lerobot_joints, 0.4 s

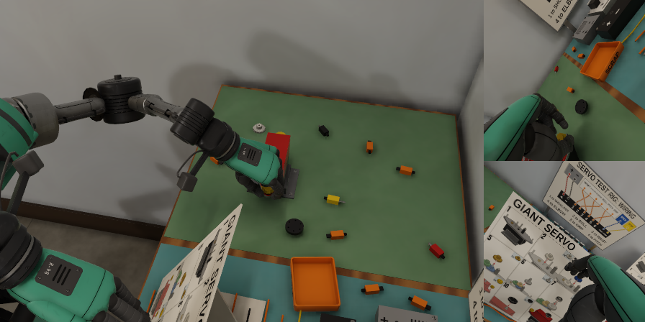R joints 121 38 -54 113 -102 115 -114, 486 -104 1053, 0 0 -100, 100 0 0, 96, tips 15 -12 123, 21 106 124, 4 106 125, -13 107 122, -28 104 102. L joints 74 56 -37 113 44 -89 26, 616 290 868, 11 25 -96, -99 10 -9, 2, tips 16 -38 122, 15 -66 125, 6 -43 74, -10 -40 66, -21 -39 60. Torso joints 97. Base. Camera 726 -357 1645, -16 67 -72, 98 22 -1
{"right_j1.pos": 120.6, "right_j2.pos": 38.0, "right_j3.pos": -53.9, "right_j4.pos": 113.5, "right_j5.pos": -102.4, "right_j6.pos": 114.9, "right_j7.pos": -113.8, "right_grip.pos": 100, "right_thumb_x.pos": 14.9, "right_thumb_y.pos": -12.0, "right_thumb_z.pos": 123.1, "right_index_x.pos": 21.1, "right_index_y.pos": 105.6, "right_index_z.pos": 124.2, "right_middle_x.pos": 3.9, "right_middle_y.pos": 106.3, "right_middle_z.pos": 125.3, "right_ring_x.pos": -12.5, "right_ring_y.pos": 106.7, "right_ring_z.pos": 121.6, "right_little_x.pos": -28.2, "right_little_y.pos": 104.3, "right_little_z.pos": 102.2, "left_j1.pos": 74.0, "left_j2.pos": 56.4, "left_j3.pos": -36.8, "left_j4.pos": 112.8, "left_j5.pos": 44.2, "left_j6.pos": -88.8, "left_j7.pos": 26.1, "left_grip.pos": 2, "left_thumb_x.pos": 16.4, "left_thumb_y.pos": -37.9, "left_thumb_z.pos": 121.9, "left_index_x.pos": 15.1, "left_index_y.pos": -66.3, "left_index_z.pos": 125.0, "left_middle_x.pos": 6.1, "left_middle_y.pos": -43.3, "left_middle_z.pos": 74.1, "left_ring_x.pos": -9.9, "left_ring_y.pos": -40.0, "left_ring_z.pos": 66.0, "left_little_x.pos": -21.3, "left_little_y.pos": -38.9, "left_little_z.pos": 59.7, "t1.pos": 96.8, "forward.pos": 0.0, "left.pos": 0.0, "turn_left.pos": 0.0}

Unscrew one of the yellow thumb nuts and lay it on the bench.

{"right_j1.pos": 120.7, "right_j2.pos": 37.7, "right_j3.pos": -54.1, "right_j4.pos": 113.4, "right_j5.pos": -102.5, "right_j6.pos": 115.1, "right_j7.pos": -113.6, "right_grip.pos": 100, "right_thumb_x.pos": 14.9, "right_thumb_y.pos": -12.0, "right_thumb_z.pos": 123.1, "right_index_x.pos": 21.1, "right_index_y.pos": 105.6, "right_index_z.pos": 124.3, "right_middle_x.pos": 3.9, "right_middle_y.pos": 106.3, "right_middle_z.pos": 125.3, "right_ring_x.pos": -12.6, "right_ring_y.pos": 106.7, "right_ring_z.pos": 121.6, "right_little_x.pos": -28.2, "right_little_y.pos": 104.3, "right_little_z.pos": 102.2, "left_j1.pos": 71.4, "left_j2.pos": 60.0, "left_j3.pos": -34.6, "left_j4.pos": 113.6, "left_j5.pos": 46.6, "left_j6.pos": -86.6, "left_j7.pos": 25.0, "left_grip.pos": 14, "left_thumb_x.pos": 14.7, "left_thumb_y.pos": -27.4, "left_thumb_z.pos": 124.3, "left_index_x.pos": 14.9, "left_index_y.pos": -66.5, "left_index_z.pos": 125.0, "left_middle_x.pos": 6.2, "left_middle_y.pos": -43.4, "left_middle_z.pos": 73.6, "left_ring_x.pos": -9.9, "left_ring_y.pos": -40.0, "left_ring_z.pos": 66.0, "left_little_x.pos": -21.3, "left_little_y.pos": -38.9, "left_little_z.pos": 59.2, "t1.pos": 96.7, "forward.pos": -0.3, "left.pos": -0.1, "turn_left.pos": -0.1}
